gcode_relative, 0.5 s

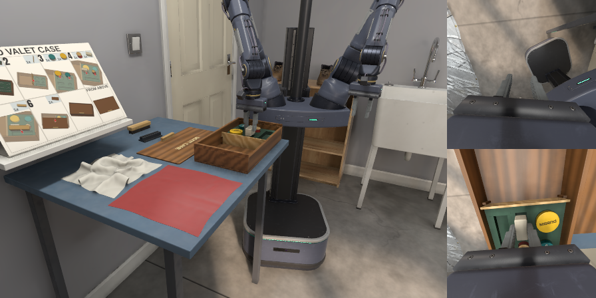R 381 -222 80, 0 0 -100, -36 -93 0, 24. L 299 216 132, 0 0 -100, -52 -86 0, 39. Base. Camera 1495 -207 451, -92 -10 -39, -11 99 1

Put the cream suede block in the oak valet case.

T1 G91 G1 X0.1 Y-0.6 Z-6.4 A0.0 B0.0 C0.0 S0.0
T2 G91 G1 X-0.1 Y-0.3 Z0.1
